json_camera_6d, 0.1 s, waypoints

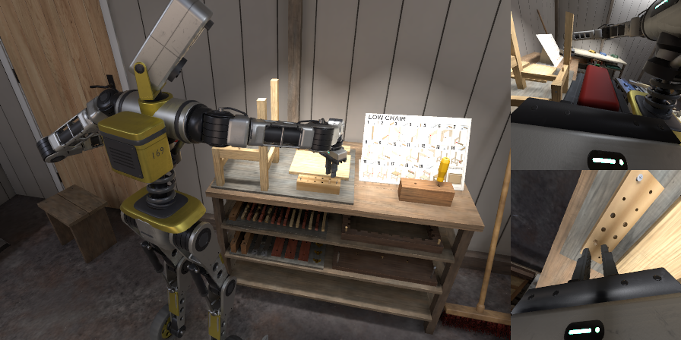R 311 12 1375, 4 85 53, -51 -44 74, 20. L -332 -141 1313, 93 14 -35, -37 51 -78, 42. Base. Camera 1620, -4 -85 -53
{"right": {"position": [0.311, 0.012, 1.375], "rotation": [-0.862, 0.300, -0.409, -0.505, -0.440, 0.742], "gripper": 0.020}, "left": {"position": [-0.332, -0.141, 1.313], "rotation": [-0.075, -0.849, -0.523, -0.370, 0.511, -0.776], "gripper": 0.042}, "base": [0.000, 0.000, 0.000]}

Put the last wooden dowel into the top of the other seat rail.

{"right": {"position": [0.311, 0.013, 1.375], "rotation": [-0.860, 0.301, -0.412, -0.509, -0.440, 0.740], "gripper": 0.020}, "left": {"position": [-0.331, -0.141, 1.312], "rotation": [-0.069, -0.848, -0.525, -0.372, 0.510, -0.776], "gripper": 0.032}, "base": [0.000, 0.000, 0.011]}
